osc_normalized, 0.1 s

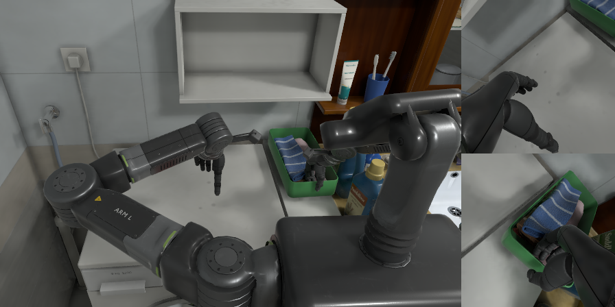R 548 -98 58, -14 -3 -99, 96 23 -15, 25, tips 15 27 124, 21 67 125, 4 67 125, -12 67 122, -27 69 109. L 443 231 173, -10 -1 -100, -99 -10 10, 96, tips 15 12 123, 21 -106 124, 4 -106 125, -13 -107 122, -28 -105 102. Base. Camera -301 249 786, 81 -7 -58, -6 -100 3

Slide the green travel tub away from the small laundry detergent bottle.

[-0.005, -0.001, 0.050, 0.000, 0.000, 0.000, 0.47, 0.000, 0.000, 0.000, 0.000, 0.000, 0.000, 0.000, 0.000, 0.000, 0.000, 0.000, 0.000, 0.000, 0.000, 0.000, 0.000, 0.000, 0.000, 0.000, 0.000, 0.000, -1.00, 0.000, 0.000, 0.000, 0.000, 0.000, 0.000, 0.000, 0.000, 0.000, 0.000, 0.000, 0.000, 0.000, 0.000, 0.000, 0.000, 0.000, 0.000]
